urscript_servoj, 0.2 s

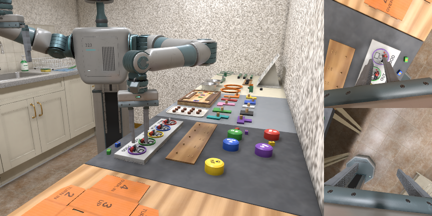R joints 128 56 -99 123 -60 97 -112, 442 -280 315, 0 0 -100, 0 -100 0, 128. L joints 88 40 -91 93 -92 87 -120, 653 244 63, 0 1 -100, 14 -99 -1, 32. Torso joints 692. Base. Camera 1416 322 387, -96 0 -27, 0 100 0
servoj([2.2357, 0.9746, -1.7326, 2.1518, -1.0479, 1.6943, -1.9615]) # right
rq_move(0) # right
servoj([1.5280, 0.7007, -1.5930, 1.6169, -1.6104, 1.5243, -2.0865]) # left
rq_move(192) # left
set_torso([0.692])
set_base([0.000, 0.000, 0.0000])

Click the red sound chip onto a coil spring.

servoj([2.2365, 0.9742, -1.7322, 2.1527, -1.0473, 1.6943, -1.9602]) # right
servoj([1.5491, 0.8315, -1.5773, 1.7153, -1.5896, 1.5495, -2.0453]) # left
set_base([0.000, 0.000, -0.0004])
